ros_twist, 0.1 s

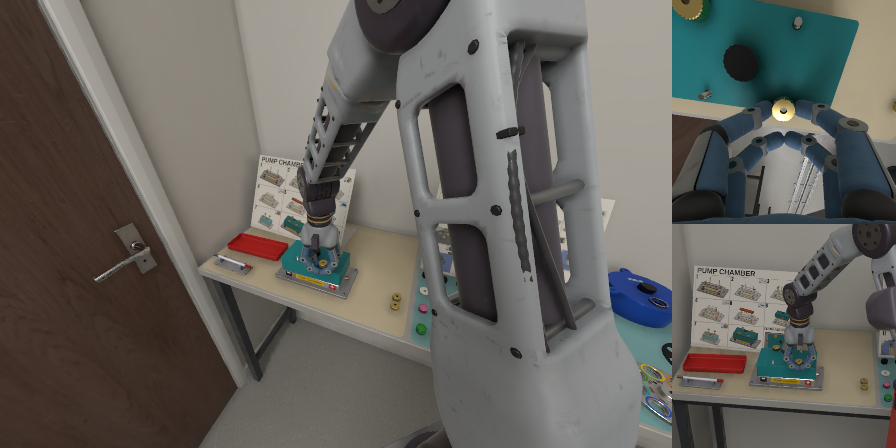R 751 55 100, 0 0 -100, -49 -87 0, 20, tips 18 -18 146, 18 18 146, -18 7 143, -18 -8 143. Base. Head -18 33. Camera 296 162 541, 80 -26 -54, -31 -95 0

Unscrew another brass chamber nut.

twist: {linear: {x: -0.013, y: -0.033, z: 0.001}, angular: {x: 0.01, y: 0.02, z: 2.28}}
gripper: {position: 0.005}
thumb: {thumb_x: 0.000, thumb_y: 0.019, thumb_z: -0.010}
index: {index_x: 0.000, index_y: -0.027, index_z: -0.009}
middle: {middle_x: 0.000, middle_y: -0.021, middle_z: -0.013}
ring: {ring_x: 0.000, ring_y: 0.021, ring_z: -0.013}
cmd_vel: {linear: {x: 0.000, y: 0.000}, angular: {z: 0.00}}
head: {pan: 0.00, tilt: 0.00}
